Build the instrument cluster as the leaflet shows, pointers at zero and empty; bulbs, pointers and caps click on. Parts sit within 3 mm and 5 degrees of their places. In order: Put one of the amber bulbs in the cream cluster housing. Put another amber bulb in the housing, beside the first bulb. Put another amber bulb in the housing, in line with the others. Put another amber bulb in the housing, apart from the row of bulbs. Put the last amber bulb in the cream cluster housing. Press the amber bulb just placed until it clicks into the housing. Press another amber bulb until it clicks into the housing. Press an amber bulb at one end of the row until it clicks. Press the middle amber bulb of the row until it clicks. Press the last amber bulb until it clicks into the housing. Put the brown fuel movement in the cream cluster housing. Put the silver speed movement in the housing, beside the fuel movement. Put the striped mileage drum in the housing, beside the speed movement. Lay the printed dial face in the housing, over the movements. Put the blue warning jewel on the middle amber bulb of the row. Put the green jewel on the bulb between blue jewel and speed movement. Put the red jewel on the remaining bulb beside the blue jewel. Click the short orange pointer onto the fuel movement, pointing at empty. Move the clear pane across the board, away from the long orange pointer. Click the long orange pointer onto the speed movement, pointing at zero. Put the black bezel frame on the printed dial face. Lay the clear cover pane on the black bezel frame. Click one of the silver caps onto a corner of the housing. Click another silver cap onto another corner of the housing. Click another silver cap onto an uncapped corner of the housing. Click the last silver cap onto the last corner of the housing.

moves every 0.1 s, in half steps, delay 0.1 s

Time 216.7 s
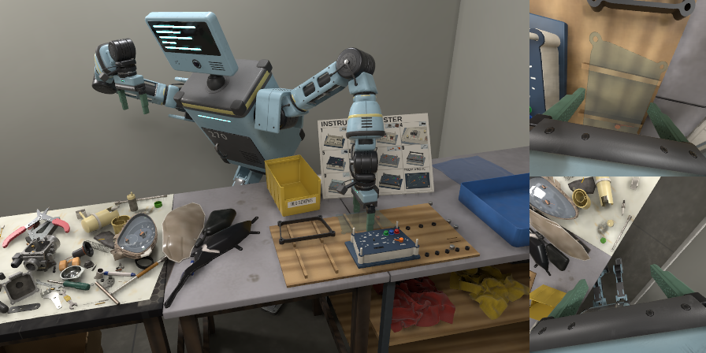C528 R372612601500600500419500559110e330592655 L570697530501600499484501599110e567577570

hold
L500500500500500500460
L500500500500500500460
L500500500500500500460
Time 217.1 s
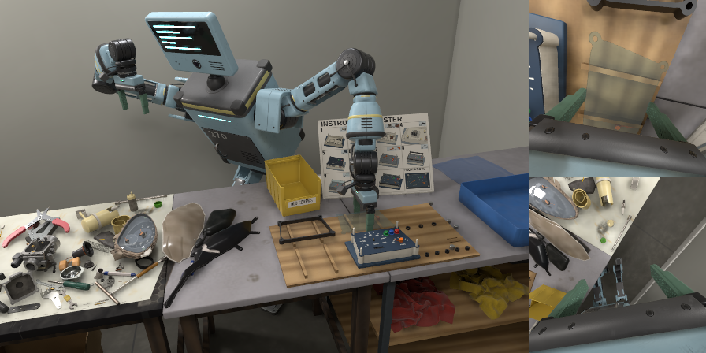C528 R372612601500600500419500559110e330592655 L570697530501600499484501599106e567577570

L500500500500500500490
L500500500500500500490
L500500500500500500490
L500498500
L499488498
L494474494
L482454482
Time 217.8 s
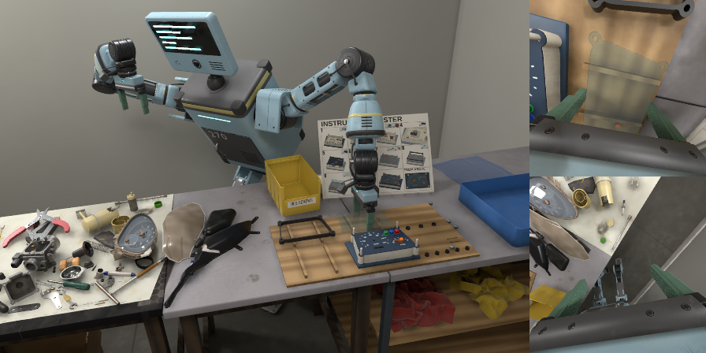C528 R372612601500600500419500559110e330592655 L570695529501600499484501599105e567576571

L467436468
L451436450
L439448437
L431470431
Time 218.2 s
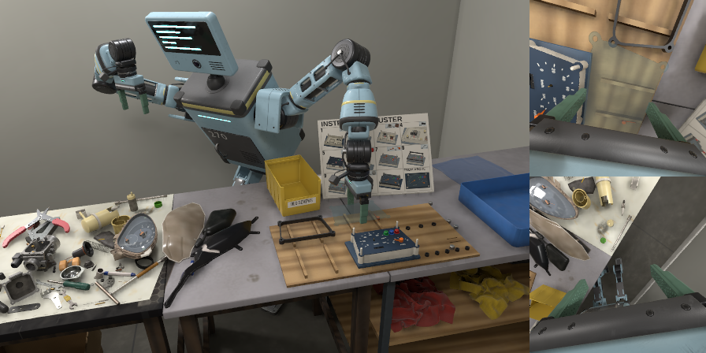C528 R372612601500600500419500559110e330592655 L561682521502600499484501599105e563571573

L427486426
L427496426
L427500426
L427502426e465524435
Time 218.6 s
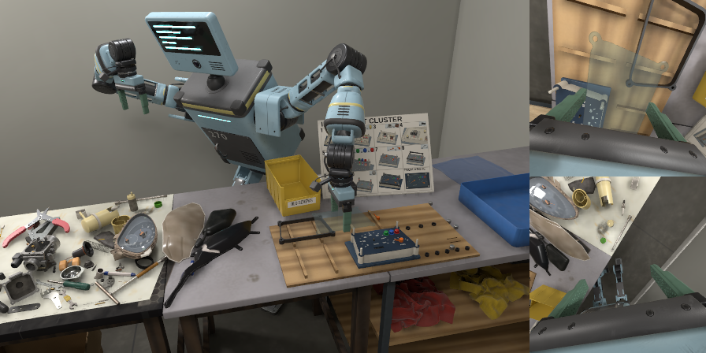C528 R372612601500600500419500559110e330592655 L543679503502600500484501599105e556574559

L428508428
L434524436
L446544446
L463560461
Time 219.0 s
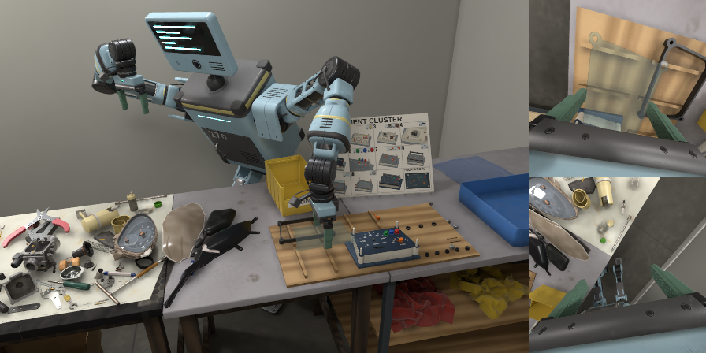C528 R372612601500600500419500559110e330592655 L528685488502600500485500599105e548582544

L478566477
L491550490
L499532498
L500514500500500500500
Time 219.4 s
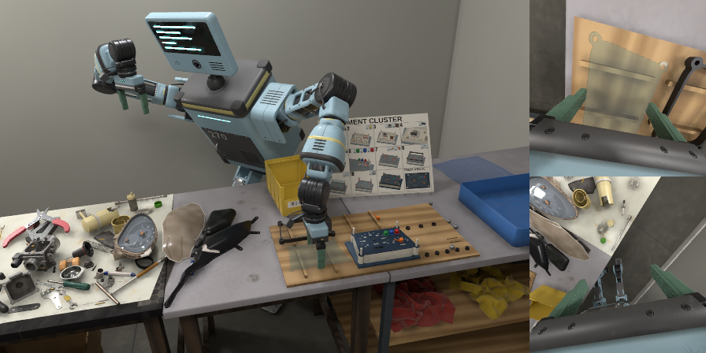C528 R372612601500600500419500559110e330592655 L525696485501600499485501599105e546589538

hold
hold
hold
L500500500500500500510
hold
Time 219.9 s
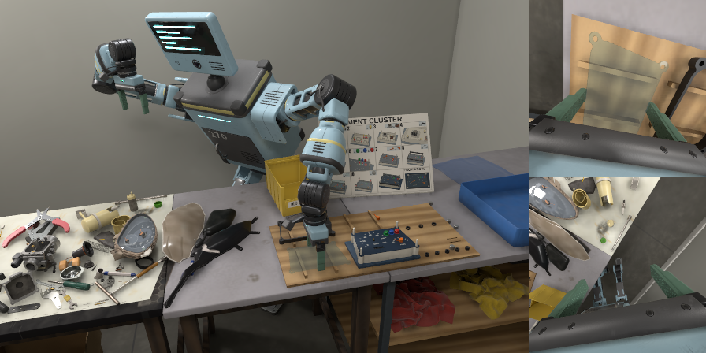C528 R372612601500600500419500559110e330592655 L525697485501600500485500599107e546589538

hold
hold
L502494499
L502484501
L506468506
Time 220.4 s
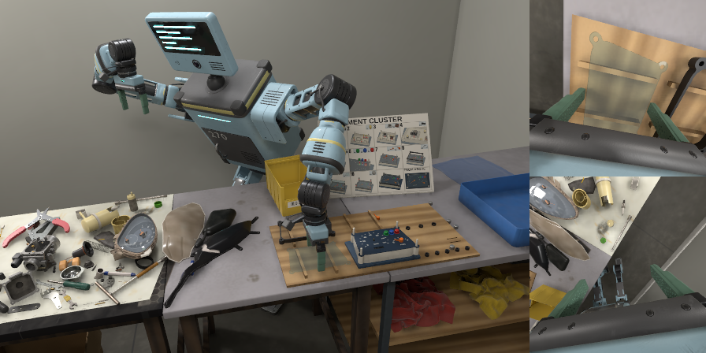C528 R372612601500600500419500559110e330592655 L525696485501600500485500599110e546589538

L515448514e511462530
L532440528500498500500e520454544
L548448542e530456556
L562464552
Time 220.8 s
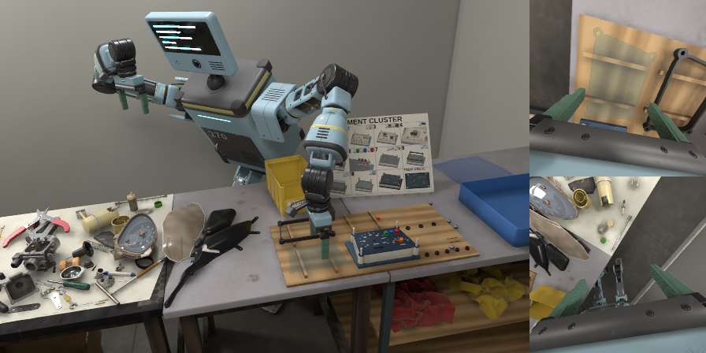C528 R372612601500600500419500559110e330592655 L530684490501600499484501599110e551579548

L573482559
L576494563
L576500564500498500500
L576500564
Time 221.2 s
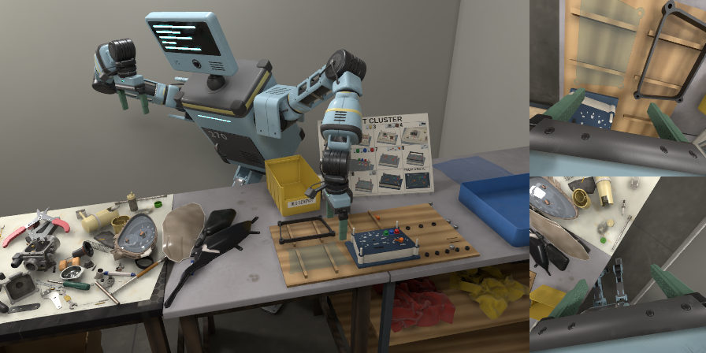C528 R372612601500600500419500559110e330592655 L546681503501600499483501599110e559574561

L574500565502498499500
L576500564
L576500563
L576500564
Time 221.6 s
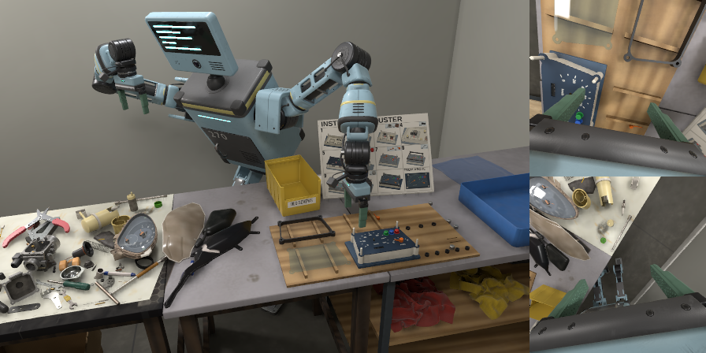C528 R372612601500600500419500559110e330592655 L561681516501600499482501598110e563572571

L576500564500498500500
L571506560
L560518551
L545534536
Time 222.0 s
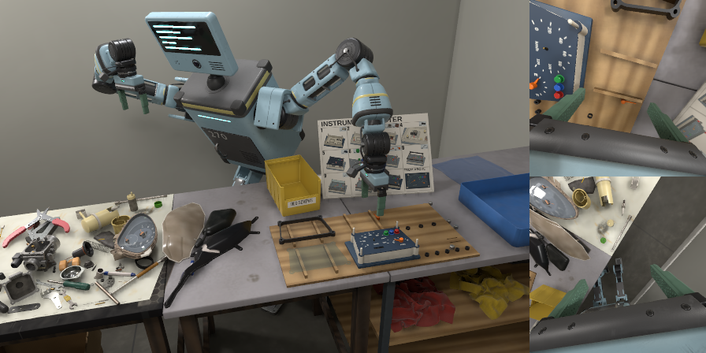C528 R372612601500600500419500559110e330592655 L578681530500600499481501598110e568572583

L528550523
L516552512
L506538505
L501520502
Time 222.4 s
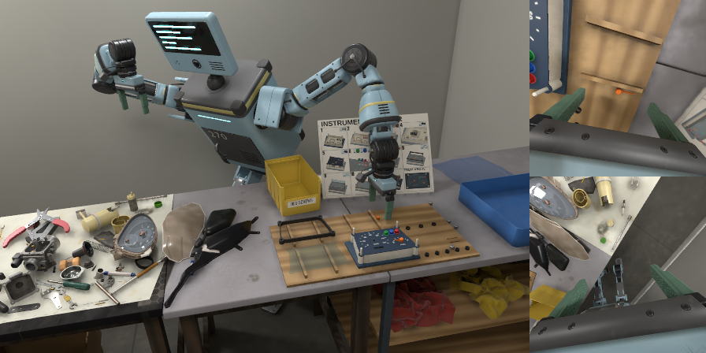C528 R372612601500600500419500559110e330592655 L585691536500600499481501598110e572577583

hold
hold
L499500498
hold
hold
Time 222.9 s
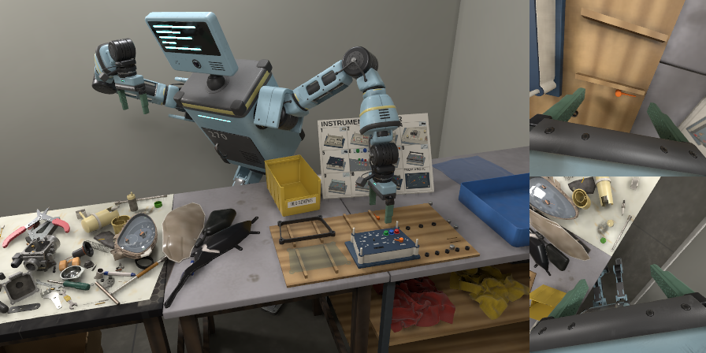C528 R372612601500600500419500559110e330592655 L585693536501600499481501598110e573578582

hold
L500500500500500500460
L500502500500502500460
L500502500500502500460
L500502500500502500460
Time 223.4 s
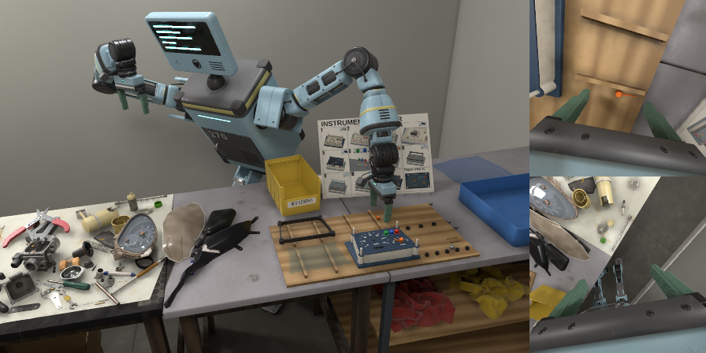C528 R372612601500600500419500559110e330592655 L585694536501600499482501598087e573578582

L500502500500502500460
L499502498500502500460
L499502498500504500468
L500504500
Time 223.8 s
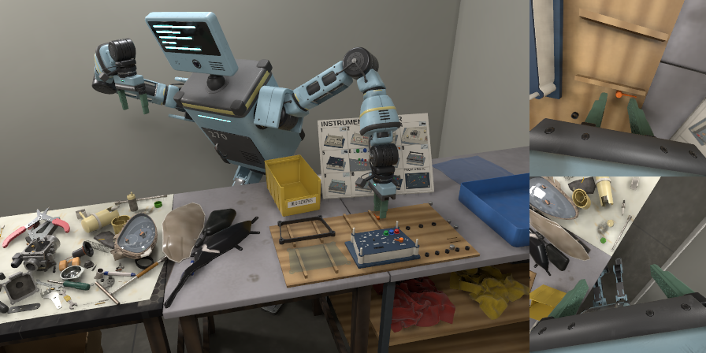C528 R372612601500600500419500559110e330592655 L585694535501600499484501599023e573579581

L500510500
L500514500
L500516500
L501516502
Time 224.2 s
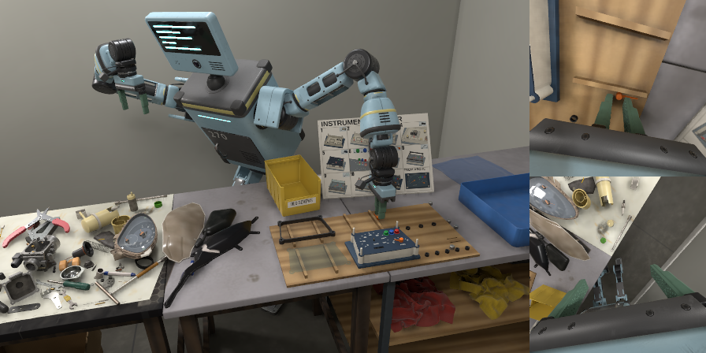C528 R372612601500600500419500559110e330592655 L585697535501600499484501599019e574580580

L501510502
L500504500
hold
hold
L500500500500500500481
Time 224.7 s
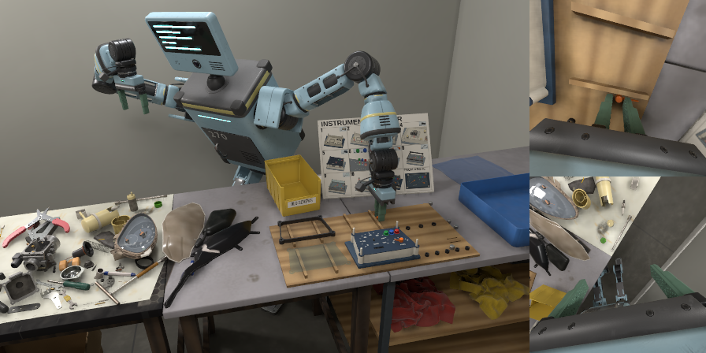C528 R372612601500600500419500559110e330592655 L585698536501600499484501599019e574581579

hold
hold
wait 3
L500498500
L500490500
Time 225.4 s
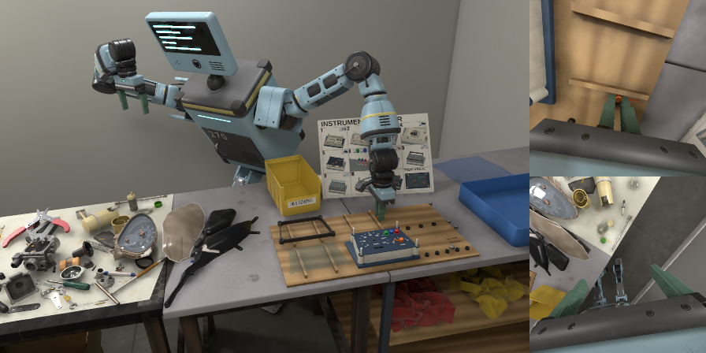C528 R372612601500600500419500559110e330592655 L585698536501600499484501599011e574581579

L499476498
L499456496500494500500
L495442491500486500500
L492444481500474500500
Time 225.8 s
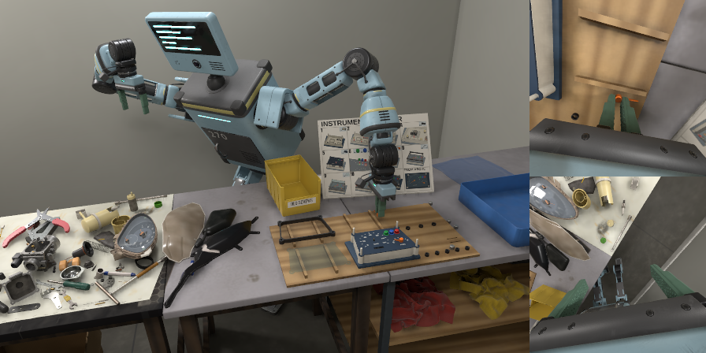C528 R372612601500600500419500559110e330592655 L585691535501600499481501598011e571576583

L490458474500462500500
L487476464500450500500
L485490459501442502500
L483498457501440502500
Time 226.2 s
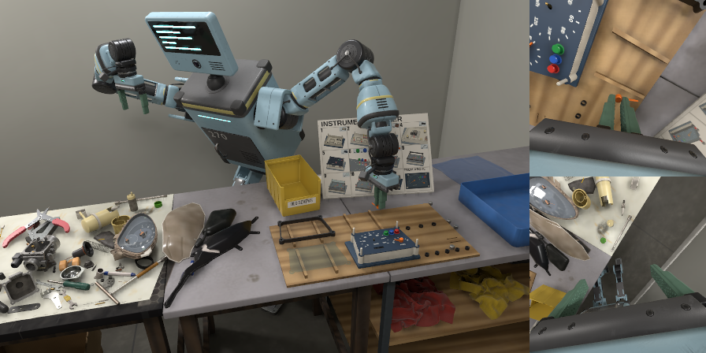C528 R372612601500600500419500559110e330592655 L583683530501600499456501590011e568572580

L484500455500440500500
L485500457499440498500
L483500457500438500500
L483500457498438501500
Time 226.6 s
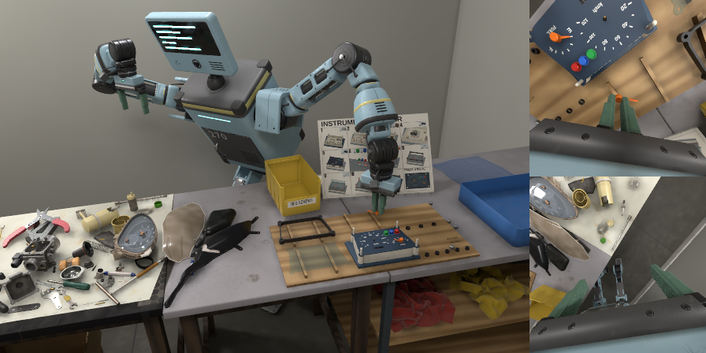C528 R372612601500600500419500559110e330592655 L579683520501600500420501560011e563572570

L485500457500438500500
L485500457500438500500
L483500457500438500500
L483500457500438500500
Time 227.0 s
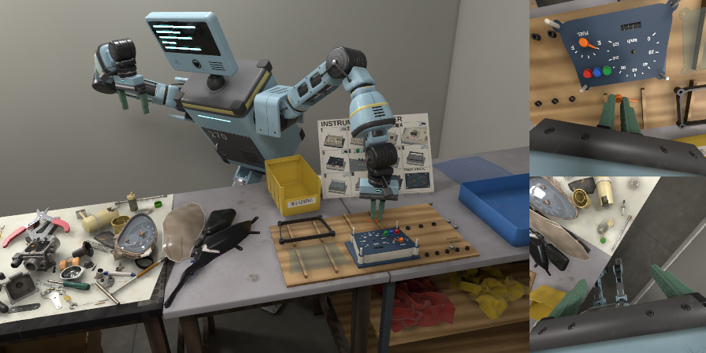C528 R372612601500600500419500559110e330592655 L575683509500600500401500510011e555573558

L485500457500440500500
L483500457500440500500
L483500457500440500500
L486500460498446501500
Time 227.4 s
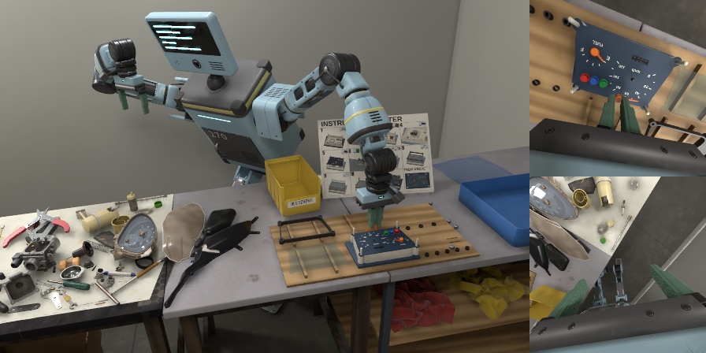C528 R372612601500600500419500559110e330592655 L570683499500600500407500464011e548575549

L488500468498456501500e470508470
L492500480500470500500e474506477
L494500487499482498500e488504489
L498504494e496504495
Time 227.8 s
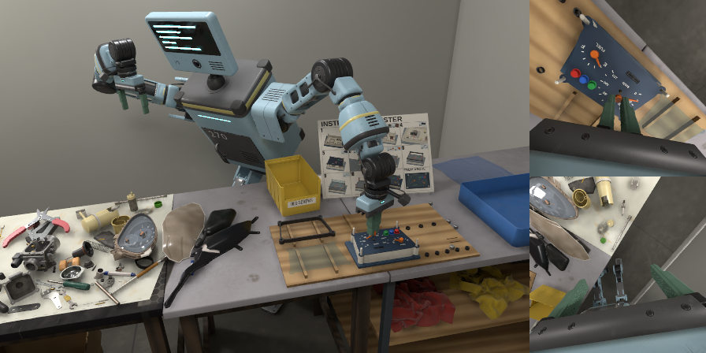C528 R372612601500600500419500559110e330592655 L568683493500600500420500440011e544577545

L502506499500498500500
hold
L500502500
hold
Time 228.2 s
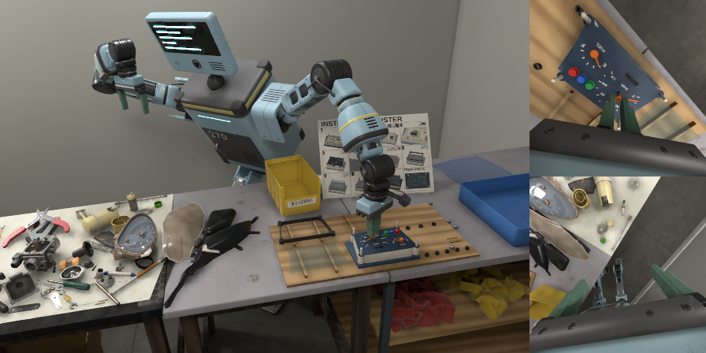C528 R372612601500600500419500559110e330592655 L568684493500600500423500437011e544578544

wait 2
L500506500500502500500
L500510500500504500500
L500510500
L500508500
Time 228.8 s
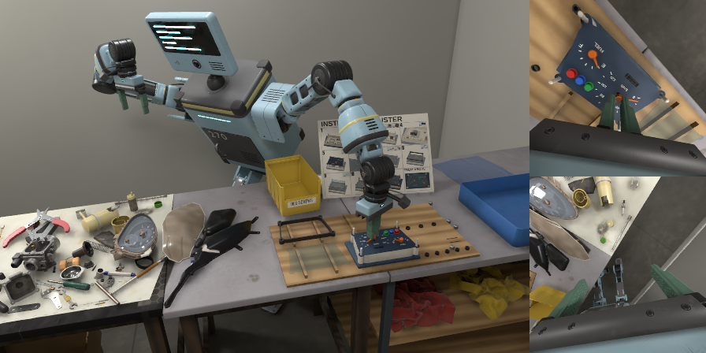C528 R372612601500600500419500559110e330592655 L568686493500600500421500438011e544578544

L500508500
L500508500
hold
hold
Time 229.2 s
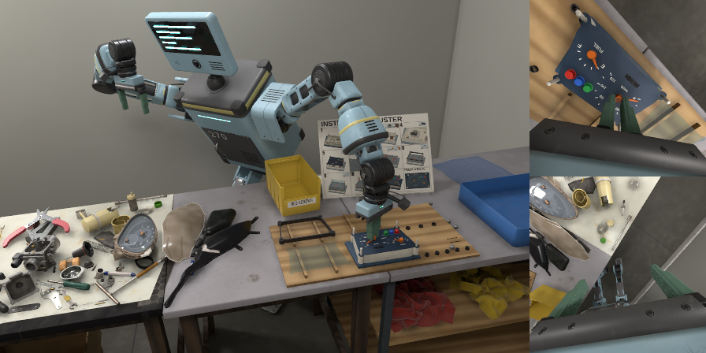C528 R372612601500600500419500559110e330592655 L568687493500600500422500438011e544579543

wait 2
L500506500
L500514500
L500518500
L500520500
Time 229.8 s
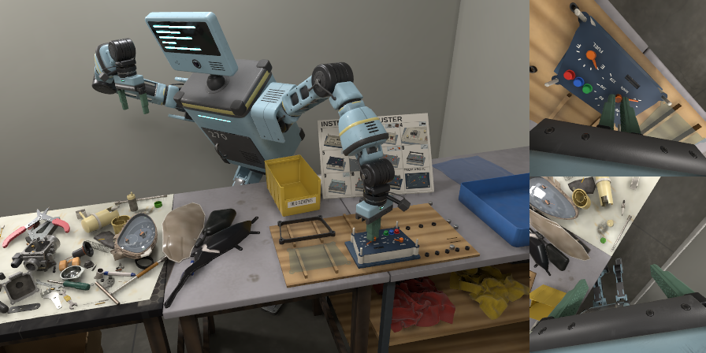C528 R372612601500600500419500559110e330592655 L568687493500600499421500438011e545580543

L498512501
L498506501
L498502501
L498496501
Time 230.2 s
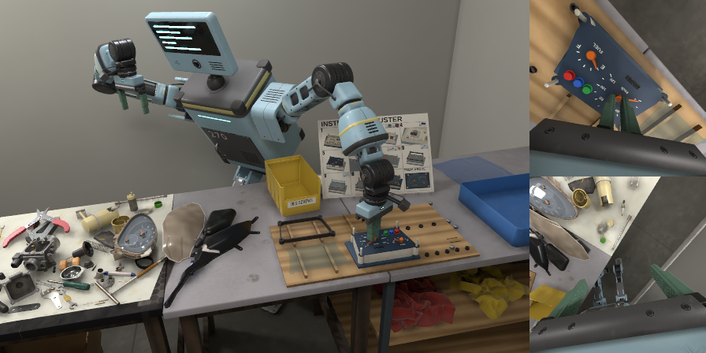C528 R372612601500600500419500559110e330592655 L568687493500600500422500438011e544580543

hold
hold
hold
L498496501501502502540
L498496501501502502540
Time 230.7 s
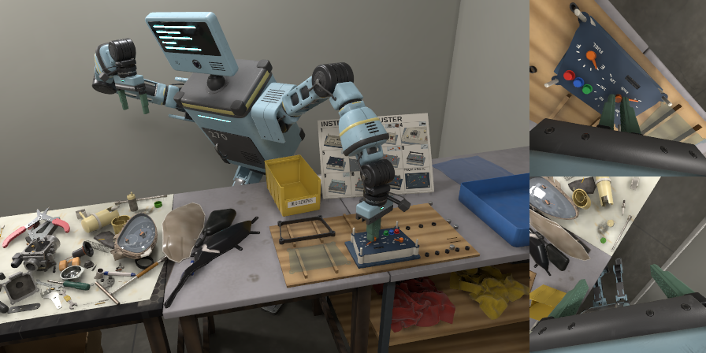C528 R372612601500600500419500559110e330592655 L568687493500600500421500438011e545579543

L500496500500500500540
L500498500500500500540
L500500500500500500527
hold
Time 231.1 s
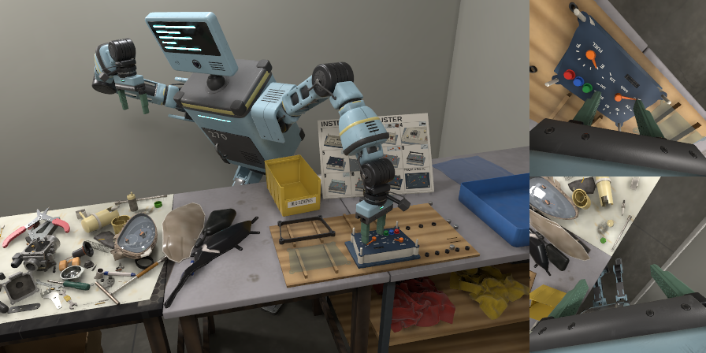C528 R372612601500600500419500559110e330592655 L568687493500600500421500439065e545579544

hold
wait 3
L500492500
L500482500
L495474504500506500500
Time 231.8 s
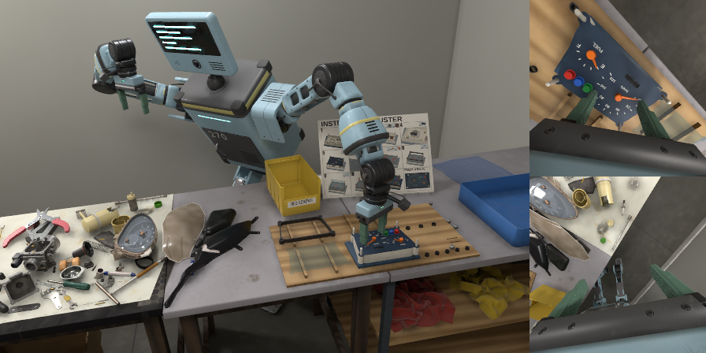C528 R372612601500600500419500559110e330592655 L568686493500600500421500438071e544578544

L486474509500516500500
L475480514500530500500
L464490519500546500500
L453498525500556500500
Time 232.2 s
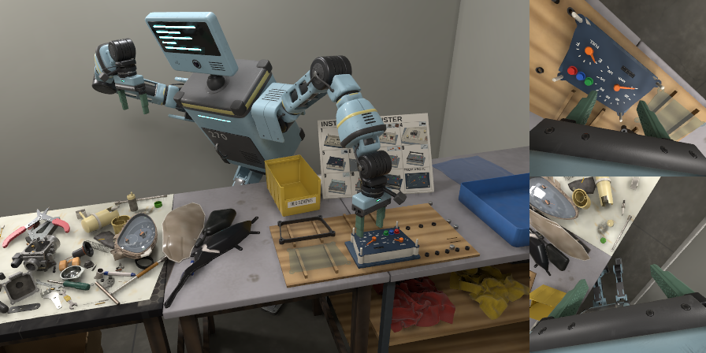C528 R372612601500600500419500559110e330592655 L565681495500600500414500449071e544574547

L448500529500562500500
L446500529500564500500
L446500529500564500500
L445500532502564499500
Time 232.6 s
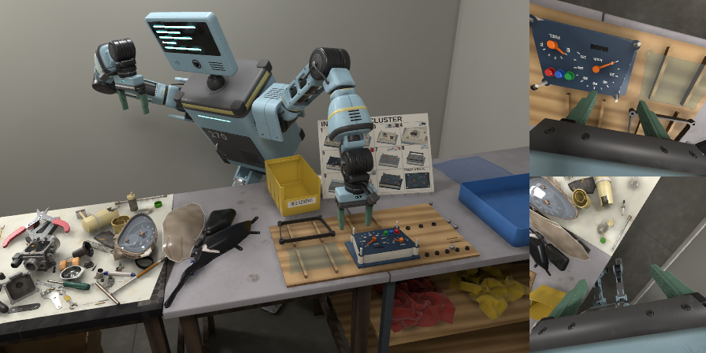C528 R372612601500600500419500559110e330592655 L554681501500600500400500493071e543569552

L445500532502564499500e522492525
L446500529500564500500e536500529
L446500529501564502500e535504525
L446502529501564502500e534508521
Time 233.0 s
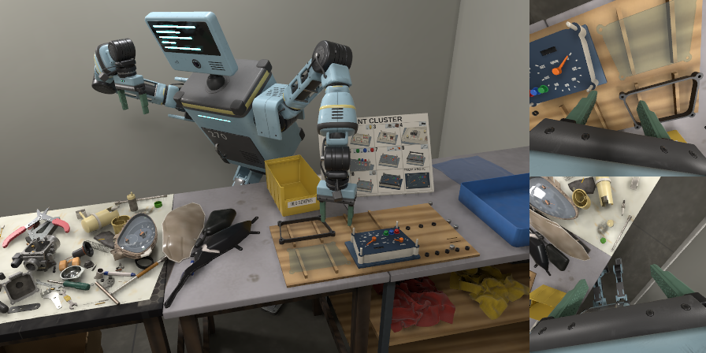C528 R372612601500600500419500559110e330592655 L542681507501600500409501542071e547567557

L446500529500564500500e528510516
L444500530500566500500e517508509
L446500529500564500500e523514508
L450500528500560500500
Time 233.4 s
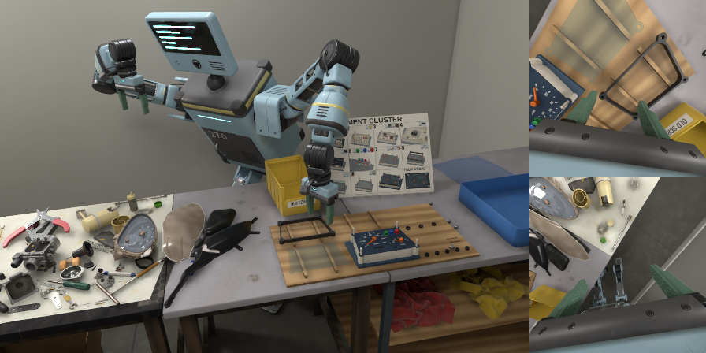C528 R372612601500600500419500559110e330592655 L529681515502600499446501584071e554570561

L456502526502554501500
L464508519502542501500
L477522513500528500500
L488530508500514500500
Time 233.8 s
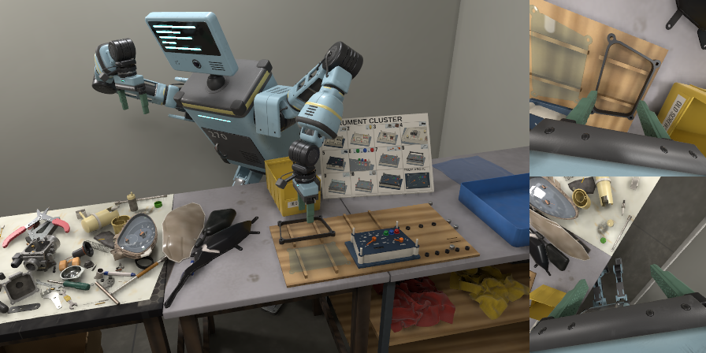C528 R372612601500600500419500559110e330592655 L520682519501600500478501597071e554571560

L495530504
L500522500
hold
hold
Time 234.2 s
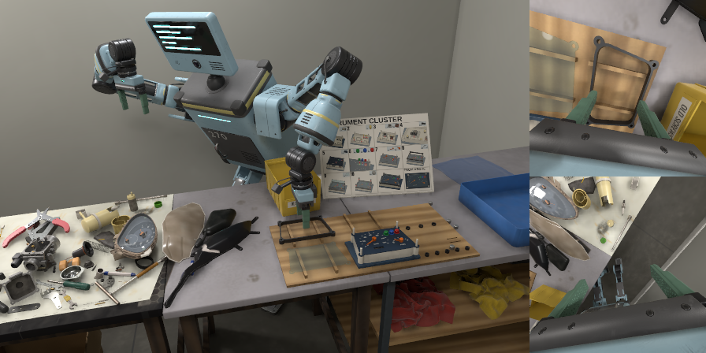C528 R372612601500600500419500559110e330592655 L519688520502600500484501599071e553574555

hold
L500500500500502500500
hold
hold
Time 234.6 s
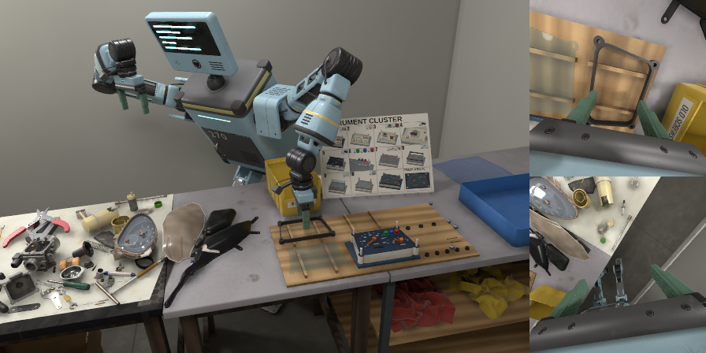C528 R372612601500600500419500559110e330592655 L519688520501600500485501599071e553574555

L500502500500500500539
L501504498
L501504498
L502506499
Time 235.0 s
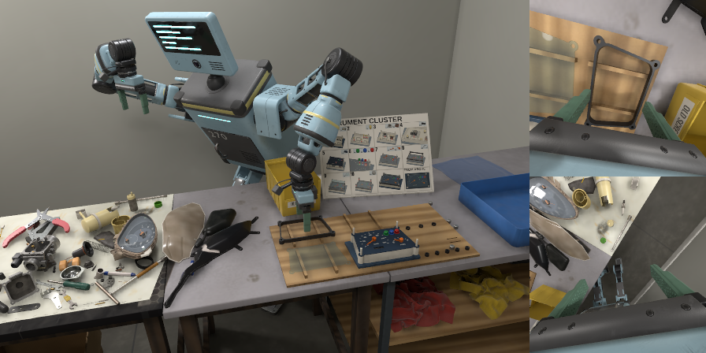C528 R372612601500600500419500559110e330592655 L519688520501600500485501599099e553574555

L500510500
L500516500
L500522500
L500524500
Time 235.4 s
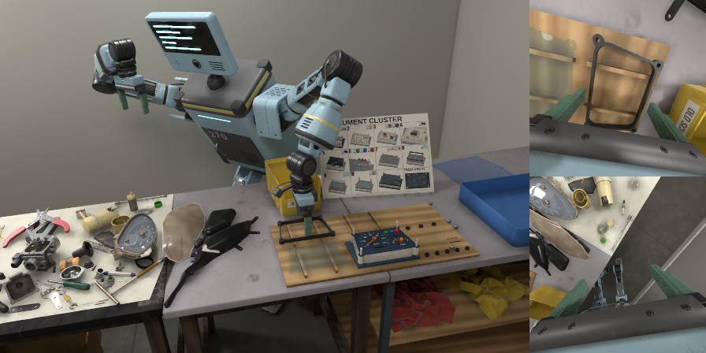C528 R372612601500600500419500559110e330592655 L519691520501600500485501599110e553575553

L500520500
L500514500
L500510500
hold
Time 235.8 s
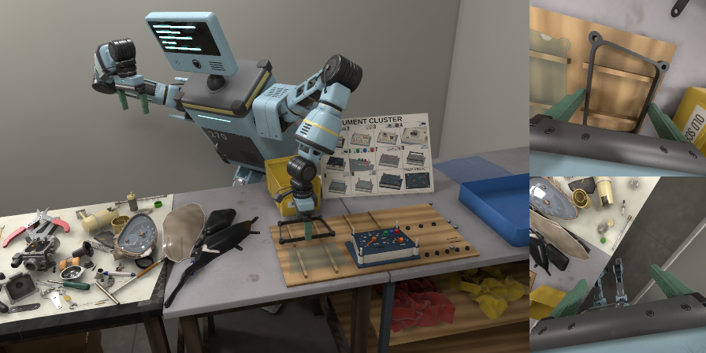C528 R372612601500600500419500559110e330592655 L519695520501600500485500599110e552578550

L500502500
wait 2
L500500500500500500460
L500500500500500500460
L500500500500500500460
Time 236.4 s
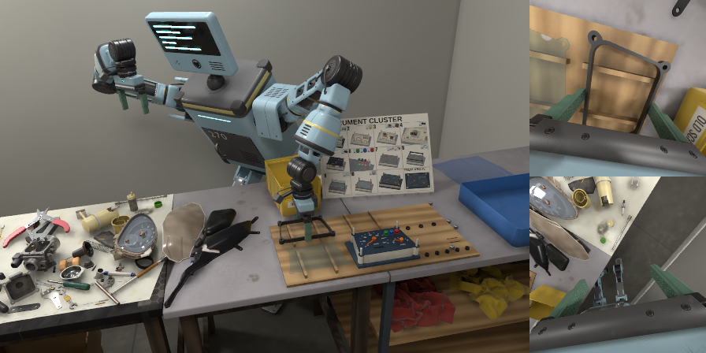C528 R372612601500600500419500559110e330592655 L519696520501600500485501599109e552578550

L500500500500500500490
L500500500500500500490
L500498500500500500490
hold
L502488499
L508474498
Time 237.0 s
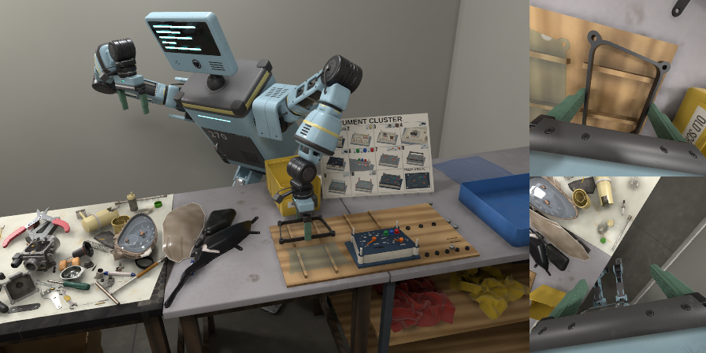C528 R372612601500600500419500559110e330592655 L519695520501600500485501599105e552578551

L524454489
L542436479
L561436469
L580448461
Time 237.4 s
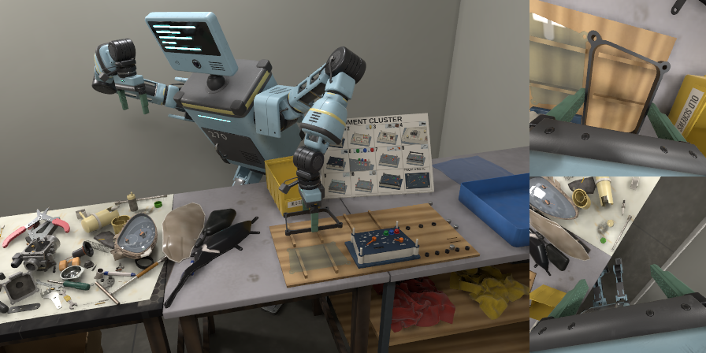C528 R372612601500600500419500559110e330592655 L526684517501600499485501599105e556574558

L589470456
L593488455
L594498452
L592500453
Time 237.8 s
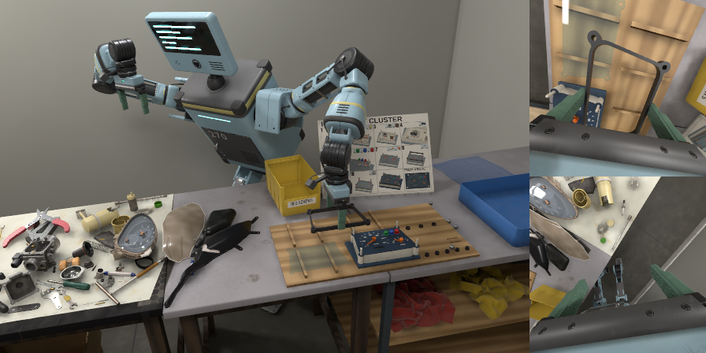C528 R372612601500600500419500559110e330592655 L548678506501600500485500599105e566579566

L594500452
L593500455
L584500460499498498500
L569500466
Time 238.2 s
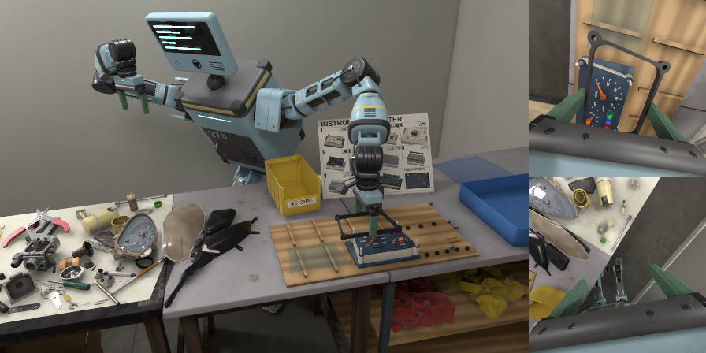C528 R372612601500600500419500559110e330592655 L566678497501600500484500599105e569585564

L547502477
L529504485
L514508491
L503514497
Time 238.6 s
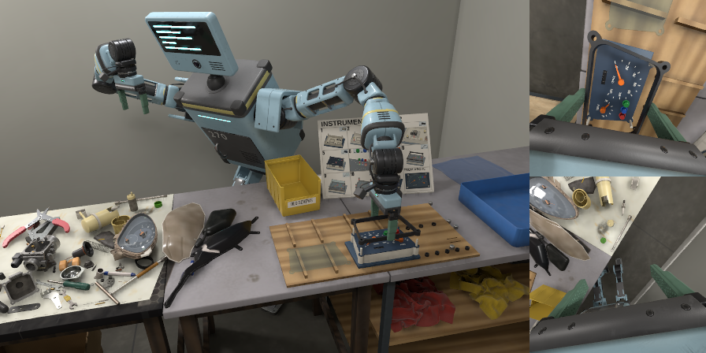C528 R372612601500600500419500559110e330592655 L576678492501600500484500599105e571590562

L500512500
hold
hold
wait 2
L498504501
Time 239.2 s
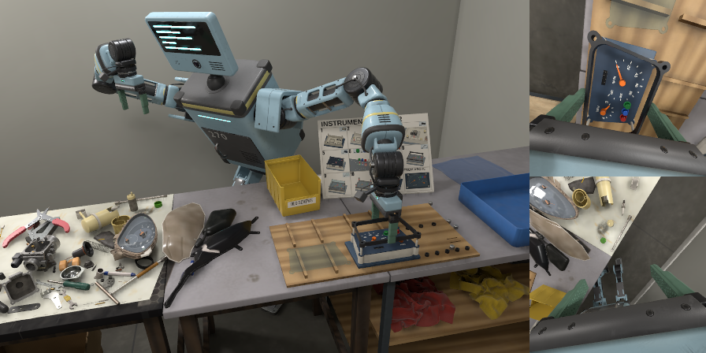C528 R372612601500600500419500559110e330592655 L576680492502600500484500599105e571592561

L498508501498502501500
L500510500
L500508500
L500510500
